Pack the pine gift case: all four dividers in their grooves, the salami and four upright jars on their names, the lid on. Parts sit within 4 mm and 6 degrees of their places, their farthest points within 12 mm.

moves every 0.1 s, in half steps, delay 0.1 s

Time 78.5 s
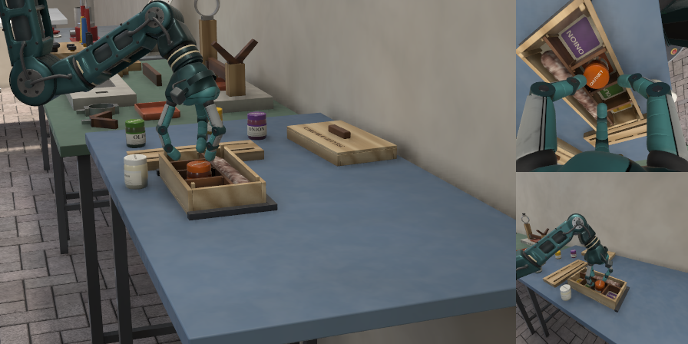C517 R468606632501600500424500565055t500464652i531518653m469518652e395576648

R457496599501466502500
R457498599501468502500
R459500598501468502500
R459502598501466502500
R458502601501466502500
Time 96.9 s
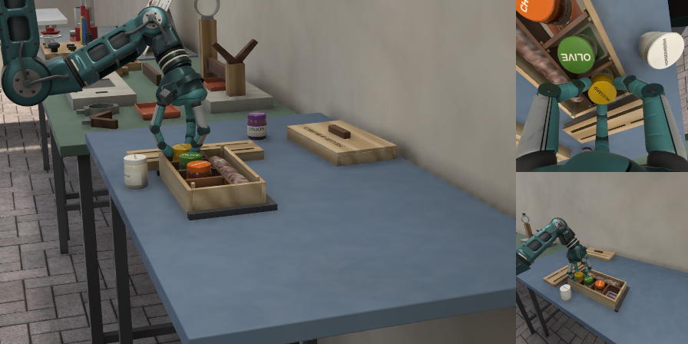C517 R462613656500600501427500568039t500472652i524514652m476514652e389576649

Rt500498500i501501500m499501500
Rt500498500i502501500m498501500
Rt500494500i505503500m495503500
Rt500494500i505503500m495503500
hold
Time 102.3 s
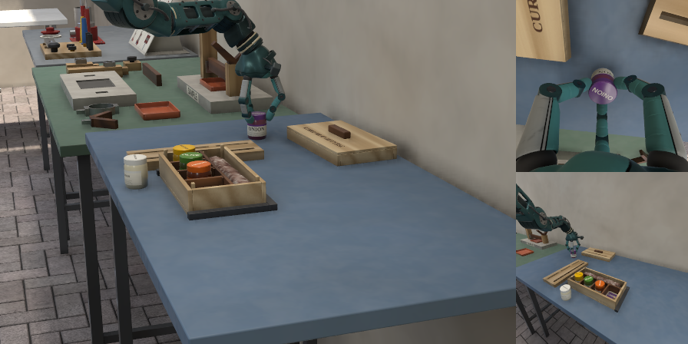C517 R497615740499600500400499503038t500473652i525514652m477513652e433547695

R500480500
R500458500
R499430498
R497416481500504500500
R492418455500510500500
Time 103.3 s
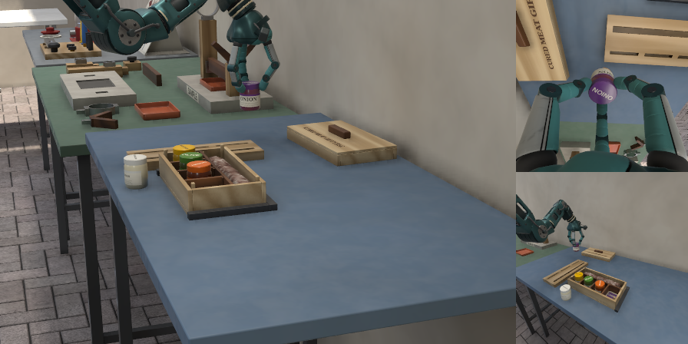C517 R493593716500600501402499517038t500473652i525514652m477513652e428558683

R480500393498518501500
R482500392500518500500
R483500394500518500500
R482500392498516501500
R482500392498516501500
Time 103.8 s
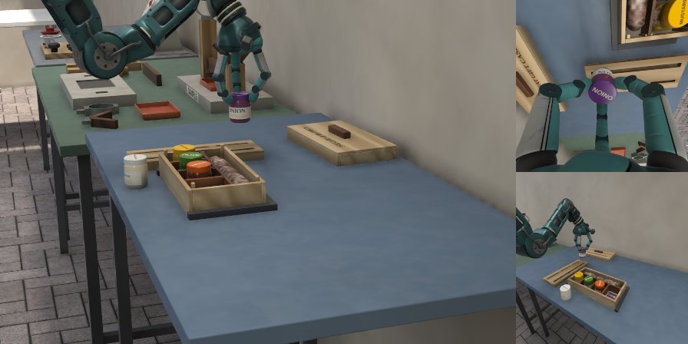C517 R488593687500600501406499534038t500473652i525514652m477513652e421567667

R480500393498518501500
R481500395498518501500i484489492
R481500395498516501500i484489492
R481500395498516501500i484489492
R482500392497516499500i484489492
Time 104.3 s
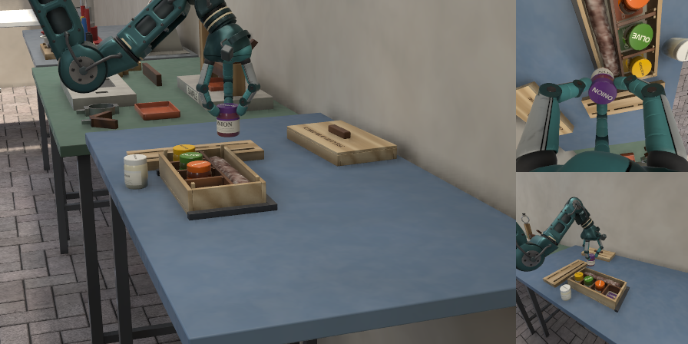C517 R483593657499600501412499548038t500473652i525514652m477513652e415572655

R482498392499518498500i484489493
R481498395500518500500i484489493
R481500395498516501500i484489493
R482504397498516501500i484489492
R483508398498516501500i484489492
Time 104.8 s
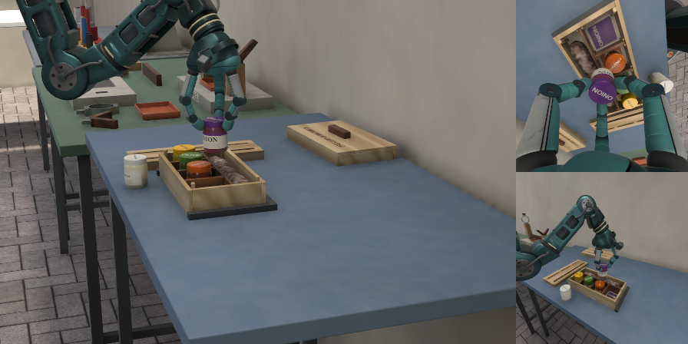C517 R478594627500600501421499562038t500473652i525514652m477513652e411573646

R486516417497512499500i484489492
R490528447499508498500i484489493
R495530473i484489493
R498520492i484489493
R500510500498500501500i484488492
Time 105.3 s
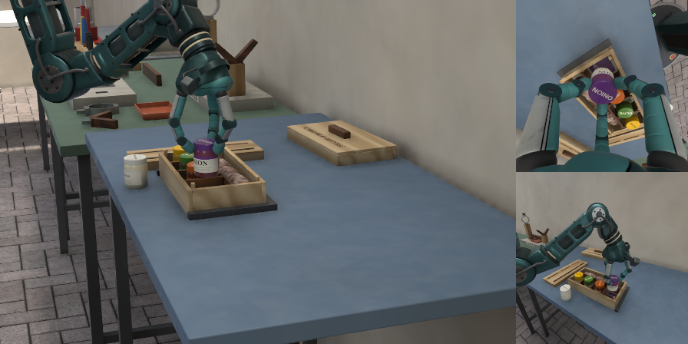C517 R476600611500600501427499568038t500473652i525514652m477513652e409573642

Ri484488492
Ri484488492
Ri484488492
Ri484488492
R500504500i484488492
R500514500i484488492
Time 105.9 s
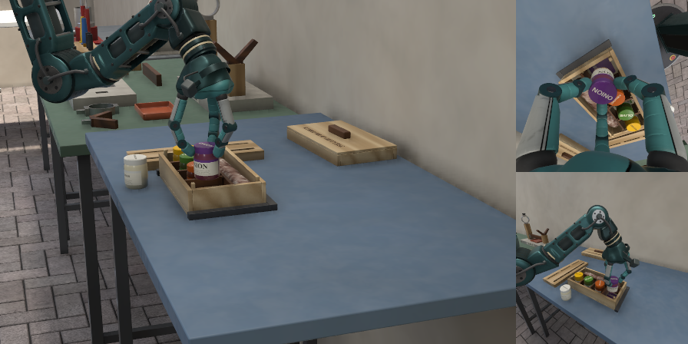C517 R476601611500600500427500568038t500473652i525514652m477513652e408574642

R499526498501500497500i484488492
R499540498i484488492
R498542501i484488492
R498536501t500514495i484488493
R500524500i485488492
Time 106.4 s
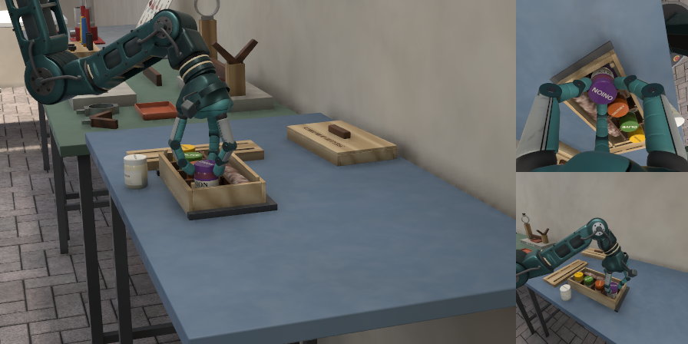C517 R476610611501600501427500568038t500473652i525514652m477513652e404575643

R500514500i484488492
R500508500i484488492
Ri484488492
Ri485488492
Ri485488492
Ri485488492
Rt500507497i492494497m508495497
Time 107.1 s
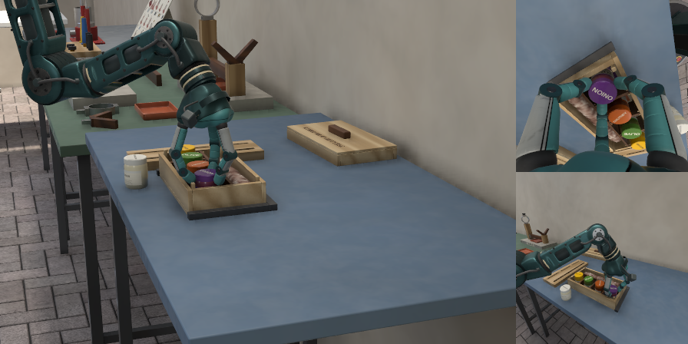C517 R476613611501600501427500568038t500474652i525514652m477513652e403575644

Rt500499500i500500501m501500500
Ri501500500m499500500
Rt500499500i501501500m499501500
Rt500498500m498501500
Rt500498500i502501500m498501500
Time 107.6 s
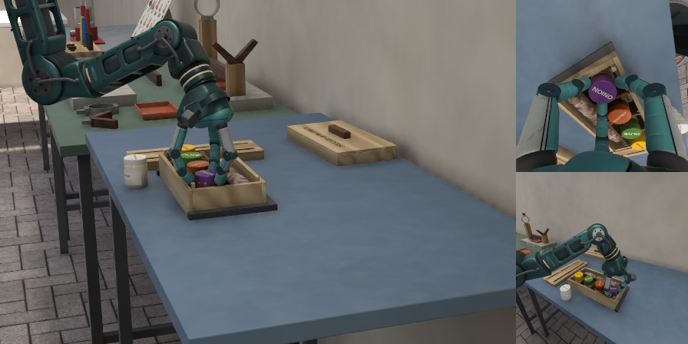C517 R476613611501600501427500568042t500471653i527516653m475514652e403575644

Rt500493500i506503500m494504500
Ri505503500
Ri503501500
hold
Rm499501500
hold
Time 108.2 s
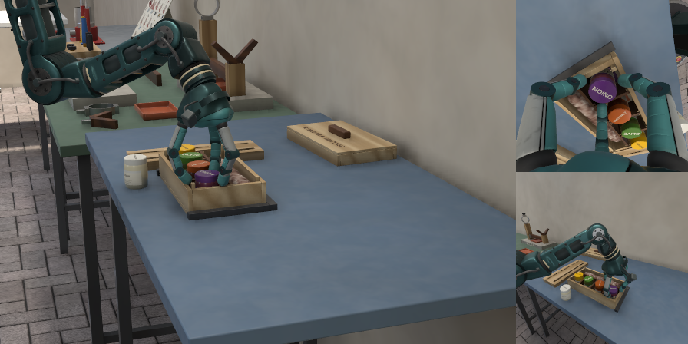C517 R476613611501600501427500568056t500464653i532518653m469518652e403575644

R500494500
R500482500
R500468500
R498458501
R501462502
R501478502
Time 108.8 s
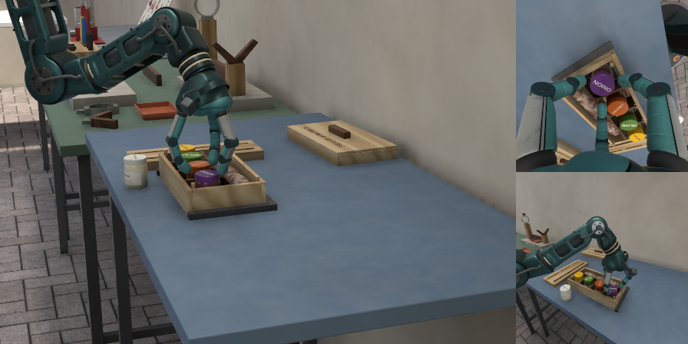C517 R476606611501600500427500568056t500464653i532518653m469518652e405574643

R500490500
hold
hold
hold
B504500499
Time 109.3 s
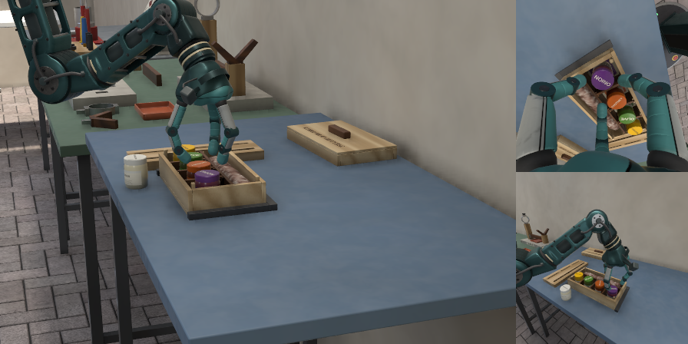C517 R476603611501600501427500568056t500464653i532518653m469518652e406574642

B516500497
B532500495
B545500493
B550500492
B548500492
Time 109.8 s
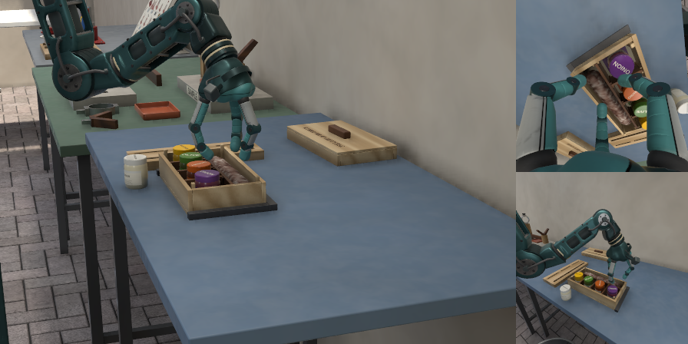C517 R488603616501600501428500569056t500464653i532518653m469518652e417574648

B539500493
B524500496
hold
hold
hold
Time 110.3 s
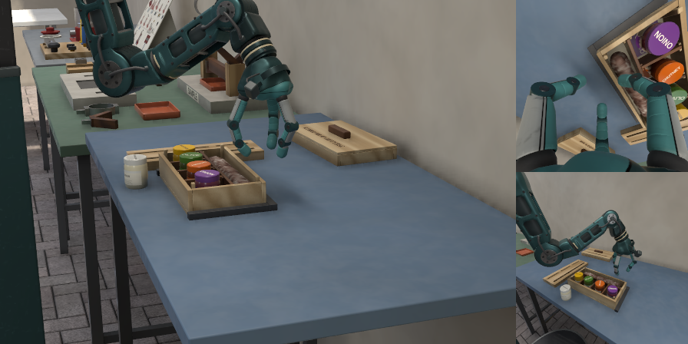C517 R502604622500600500429500570056t500464653i532518653m469518652e433574655

hold
hold
R509502513t500502500i498499500m502499500
R513500529t500506500i495497500m504497500
R523498551
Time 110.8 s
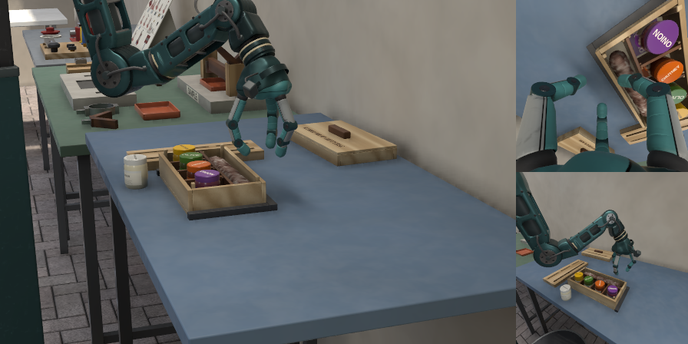C517 R502604623501600500429500570054t500465653i531518653m469518652e432574655

R534498573500498500500t500506500i495497500m504497500
R545500589500496500500t500502499i498499499m501499499
R549502596t500505498i493496497m506496498
R549500598501496502500t500501500i498499500m502499500
R549498596t500503499i496498499m503498499
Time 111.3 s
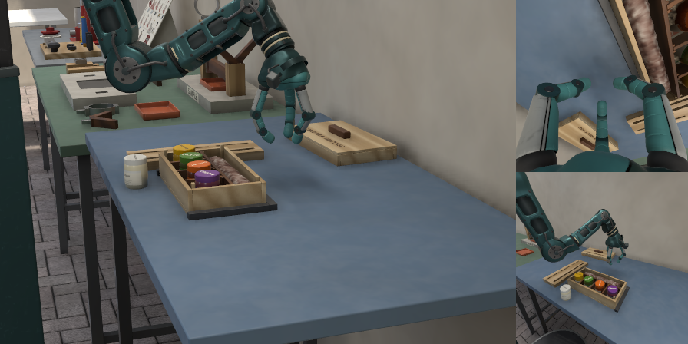C517 R512603646500600500427500569038t500473651i523513651m476514651e438573660

R547500597500498500500t500507498i491495497m508495497
R547500597500496500500t500499501i501501501m499500501
R549500598
R549500598502498499500
R548500599502496499500
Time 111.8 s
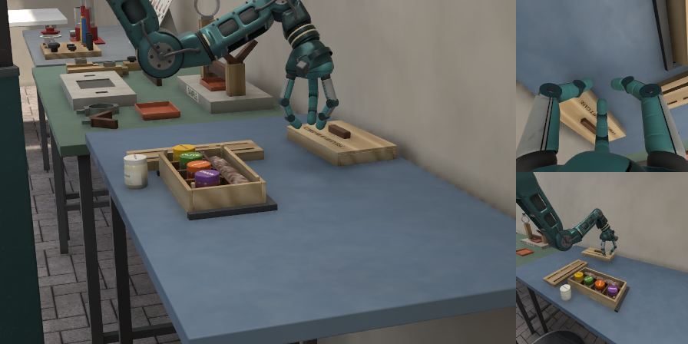C517 R525603673500600500425500567037t500473652i523513652m477513652e450568670

R547500597500496500500
R547500597500496500500
R549504596
R549510596502498499500
R544518588502496499500
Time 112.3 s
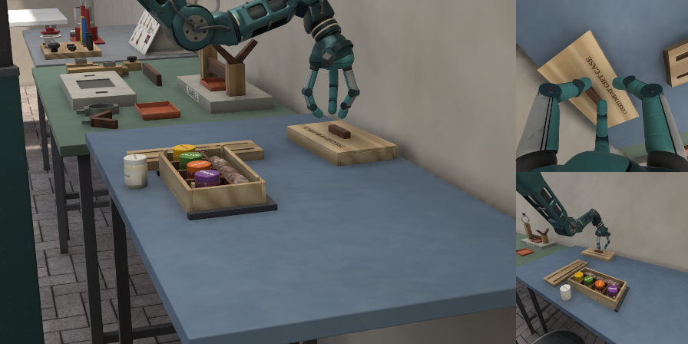C517 R538604700499600500423500564039t500472653i524514653m476514652e464557684

R533526566
R520530542
R508522520500500500500
R503512505
R500506500
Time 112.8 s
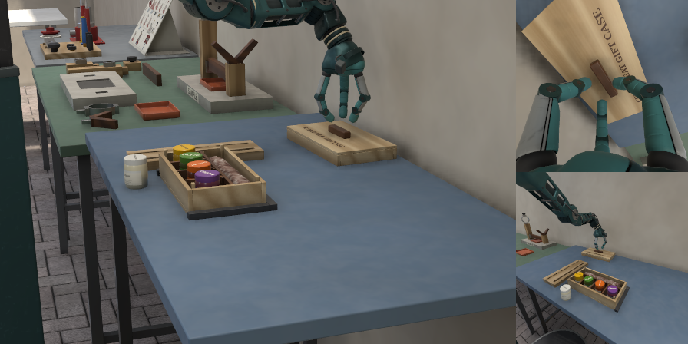C517 R545610714499600500422499563039t500472653i524514653m476514652e473543694

hold
hold
hold
R500510500
R500522500
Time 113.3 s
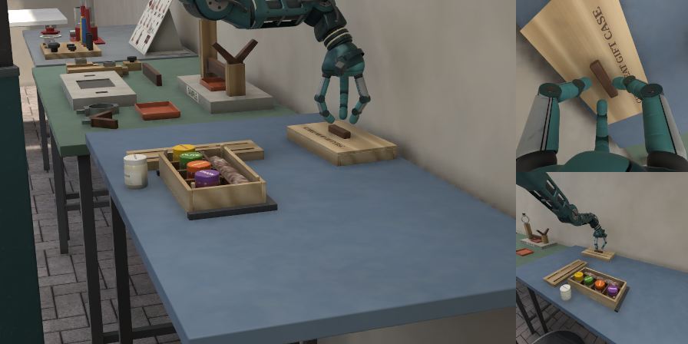C517 R545611714499600500422500563039t500472653i524514653m476514652e474543694

R500530500
R500532500
R502522499
R502510499
R500504500
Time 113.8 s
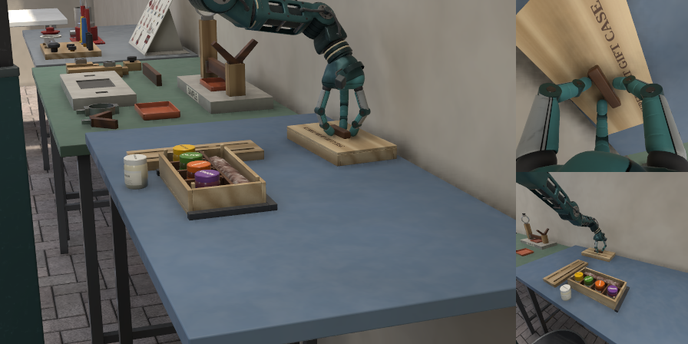C517 R545618714499600500422499563039t500473653i524514653m476514652e476540695

Rt500499500
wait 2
Rt500506500i495497500m505497500
Rt500512500i490494500m510494500
Rt500503499i495497499m504498499
Rt500507497i489494495m510494495
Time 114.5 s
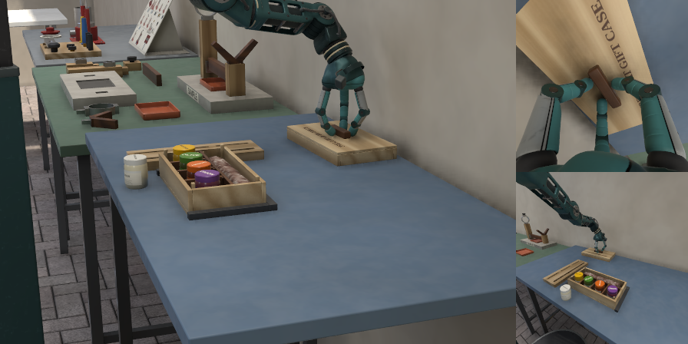C517 R545618714499600500422500563030t500478653i521512653m480512653e476539695

Rt500510494i483490490m514492491
Rt500511495i483490491m514492492
R500494500
R500480500
R497456495
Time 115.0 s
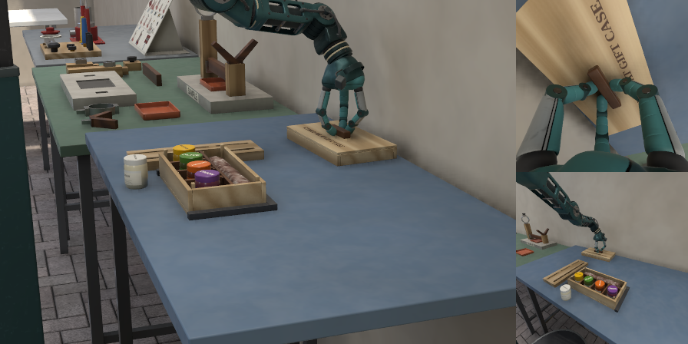C517 R544618714499600500422499563018t500484649i519511652m487507649e476540695

R491430487m509495495
R477420474
R459424456499502503500
R445440439
R435458428499502503500
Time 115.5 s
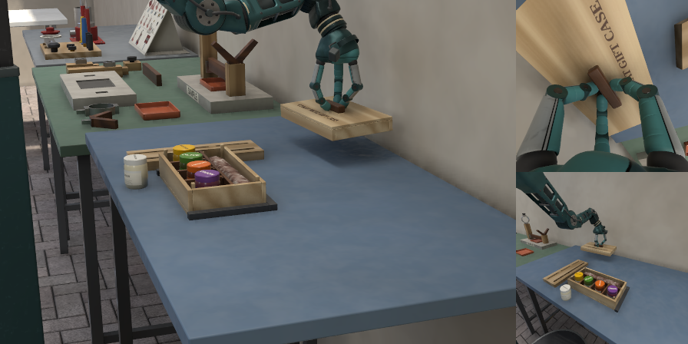C517 R539601708499600500423499564017t500485649i519511652m488507649e468551690

R429476420499502503500
R428488418499502503500
R428496418499502503500
R428498418499502503500
R425500417497502504500
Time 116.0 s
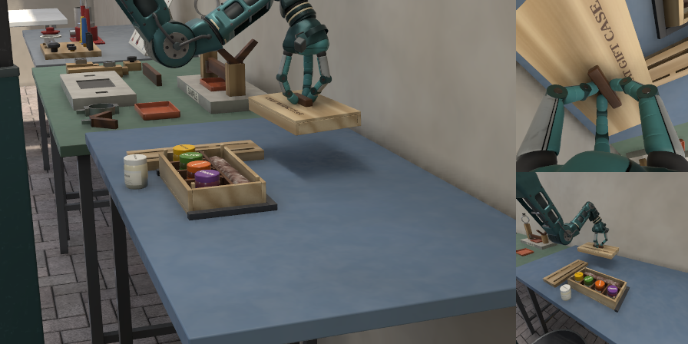C517 R521595687498600500424498565017t500485649i519511652m488507649e453566677

R428500418497502504500
R428500418499504503500
R428500418
R428500418497502504500
R428500418497502504500
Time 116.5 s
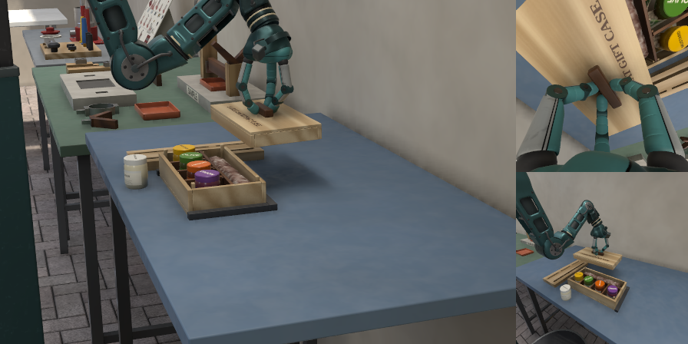C517 R500595664496600500425497567017t500485649i519511652m488507649e436573666

R427502421
R429502422499502503500
R436504430
R451508445
R467510463
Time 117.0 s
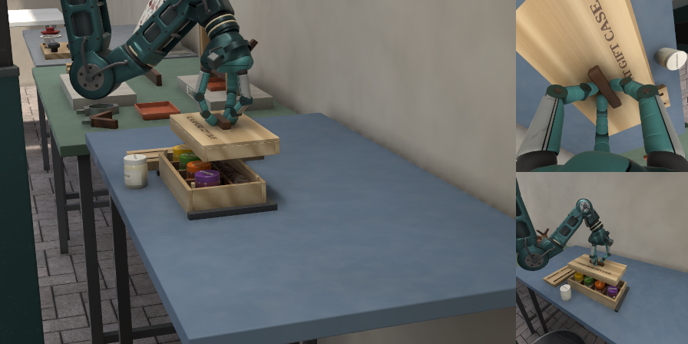C517 R481595642494600499427496568017t500485649i519511652m488507649e419576662

R484510482
R495506494498500501500
hold
R500500500
hold
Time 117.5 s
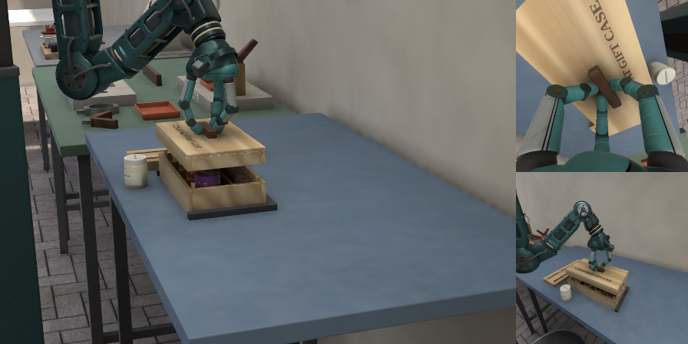C517 R476598637493600499427496568017t500485649i519511652m488507649e414576662

hold
R500508500500502500500
R503516501501502502500
R503514501501502502500
R502510499
R500510500
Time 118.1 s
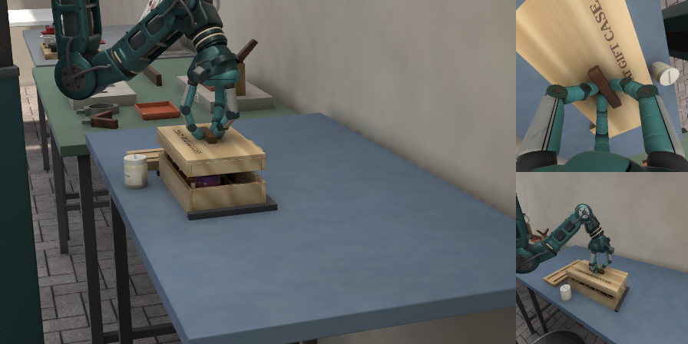C517 R477600637493600499428495569017t500485649i519511652m488507649e413576662

R500514500
R500514500
R500512500
R500512500
R498512501
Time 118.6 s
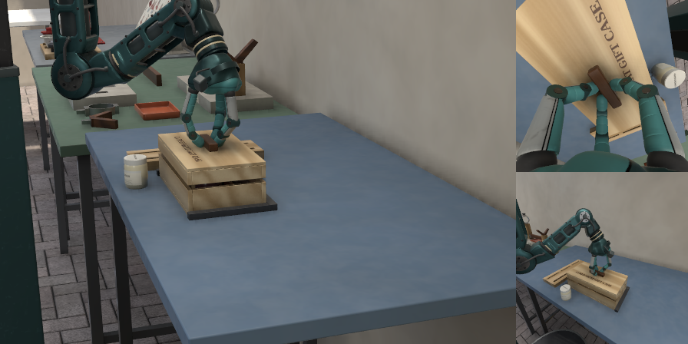C517 R477604636493600499428495569017t500485649i519511652m488507649e412576663

R500510500
R500508500
hold
R500504500
R500502500
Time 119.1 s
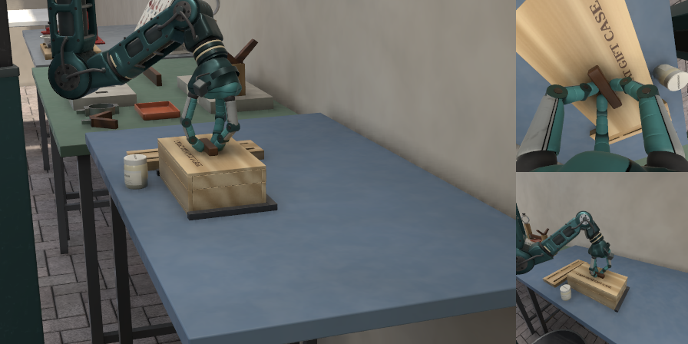C517 R477606636493600499428496569017t500486649i519511652m488507648e411576663

R500498500
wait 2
Rt500504498i483490491
Rt500497500i491495494m501500499
Rt500483503i506503499m486508503
Rt500474504i516509500m476514504
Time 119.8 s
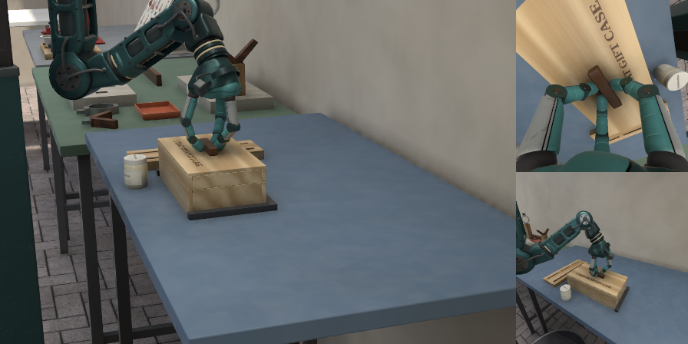C517 R477606636493600499428495569019t500484649i520511652m487507648e411576663

Rt500476503i518510501m476514504
Rt500480502m485508502
Rt500485500i506503500m492505500
Rm495503500
R500502500t500494500
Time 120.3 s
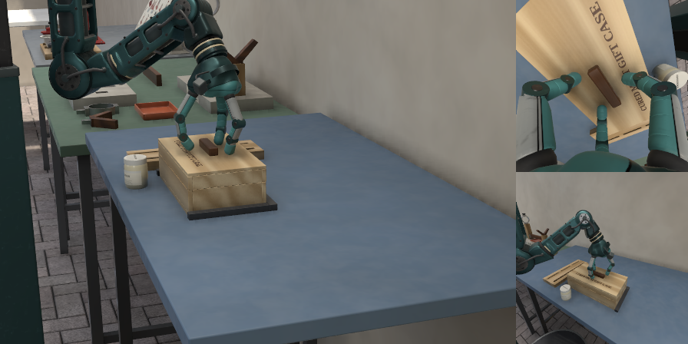C517 R477605636493600499428496569071t500454652i537521652m464521652e411576663

R498492501t500504500i494497499m505497499
R500476500t500513499i487493497m513492497
R504450498499500498500t500518497i481489494m520488494
R510426497496500493500t500501501i505503501m495503501
R519414492493500488500
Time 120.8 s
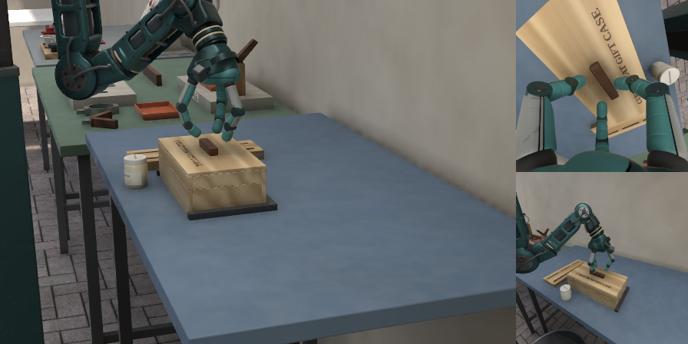C517 R477597636494600498428497569042t500466650i523513649m477513648e414576662

R526416489494500485500
R525434491496500488500m495503501
R519454492496500493500
R512472496498500496500
R505486497
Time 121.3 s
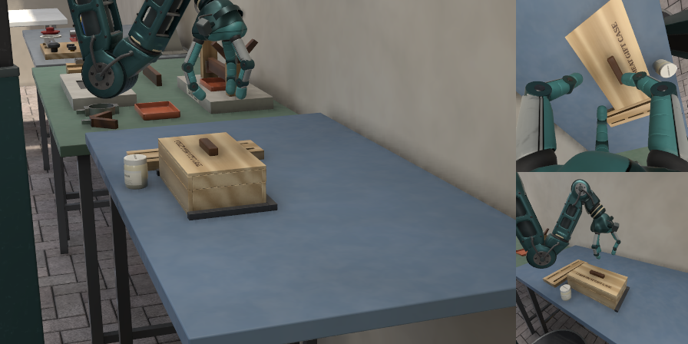C517 R483579634505600494428508569068t500458653i537521652m463521652e427575659

hold
hold
hold
hold
hold
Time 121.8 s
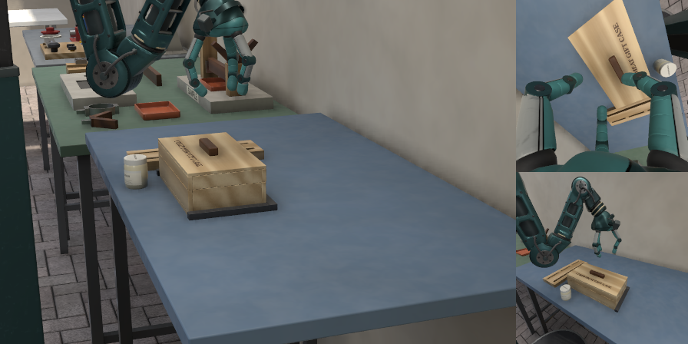C517 R484578634505600494428508569068t500458653i537521652m463521652e429575658

hold
hold
hold
hold
hold
